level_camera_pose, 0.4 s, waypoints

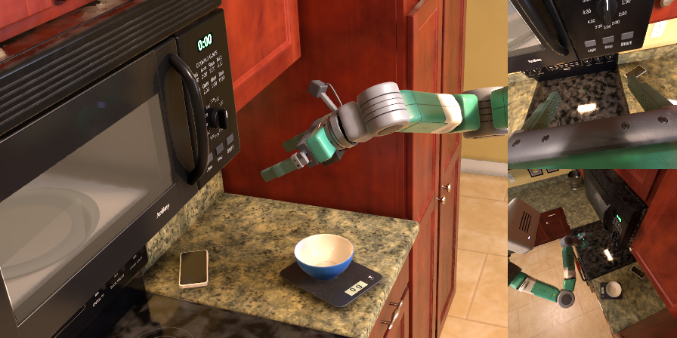R -9 598 1201, -81 50 31, 36 0 93, 110. Camera 1109, -4 45 89, 100 10 0
R498650550419550531536500593110

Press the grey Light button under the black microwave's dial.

done
